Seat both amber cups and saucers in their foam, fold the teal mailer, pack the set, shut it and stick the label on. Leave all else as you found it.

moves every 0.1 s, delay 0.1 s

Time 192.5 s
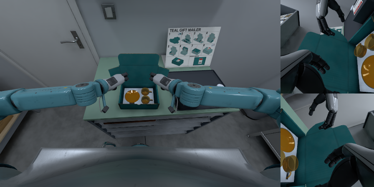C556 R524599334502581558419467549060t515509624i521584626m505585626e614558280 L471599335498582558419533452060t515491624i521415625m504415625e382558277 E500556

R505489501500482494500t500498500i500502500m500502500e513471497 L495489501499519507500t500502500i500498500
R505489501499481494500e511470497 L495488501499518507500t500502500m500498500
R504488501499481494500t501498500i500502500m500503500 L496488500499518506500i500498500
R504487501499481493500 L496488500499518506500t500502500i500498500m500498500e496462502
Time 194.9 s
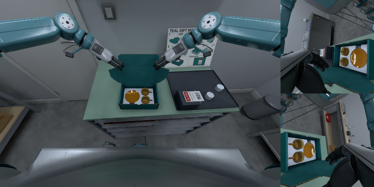C556 R530582352476587542415502447078t515500624i522593626m504593626e604528293 L464582351524587542415498552077t515499624i521407625m504407625e391528291 E500556

R500500501500500500500
R500504501500501500500t500502500i500498500m500499500 L499504501500499500500t500498500i500501500
R498521503500504499500t500504500i499499500 L499521504500497501500m500502500
R496537504500507498500t500512501i499494501m500496500e496510504 L498536506500494502500t500496500i500503500m500503500
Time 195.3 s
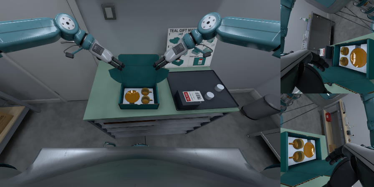C556 R530585352478588543414503449075t515502624i521592626m504592626e604530293 L464585352523588543414498551076t515498624i521408625m504407625e392530291 E500556

R496535504500512499500t500503500i500497500 L500535505501489502500t500494501m500502500
R497524501501515500500t500506500i500496500 L501524501501485501500t501486501i500508501m500504500e496500497
R498511495501518501500t501516498i500490499m500494499 L502511496501482499500t500498500i500501500m500501500e494490494
R498504492501519502500t501520498i500488499m500493499 L503504493501481498500t501492500i500506500m500503500
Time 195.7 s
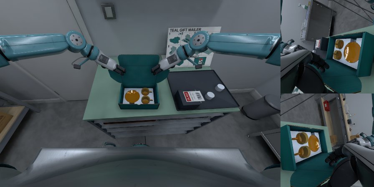C556 R529596352488588547405504468062t515511625i521586626m505588625e604530293 L464596353512588547405496532062t515489625i521414626m504411625e390531290 E500556

R497500493501520502500t502530495i500481498m500488499 L503501493501480498500t501482498i500512499m500508499
R497501495501518502500t502518497i500489499m499491499 L503501494501482498500t503470495i499520498m500511499
R497500497500511502500i500491499m499487499e499490499 L502500497500489498500t502478497i499512499m500509499
R498500499t501504499m499490499e506510498 Li500509498m500511499
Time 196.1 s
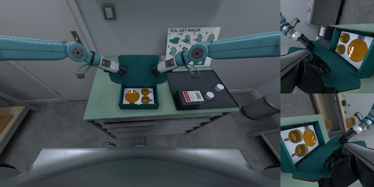C556 R528596350496587550400501491029t515530622i521569624m504578624e604521292 L464596350503587550400498509031t515471622i520430624m505419624e390523289 E500556

Rt501501500i500499500m500492500e509520497 Lt501497500i500503500m499509500e499501500
Rt501499501e507522498 L501500500t501500500i500501500
Rt501499501i500502501e506523498 Lt501501500i500499501
Rt501498501i500502501e506524497 Lt501501501m500503500
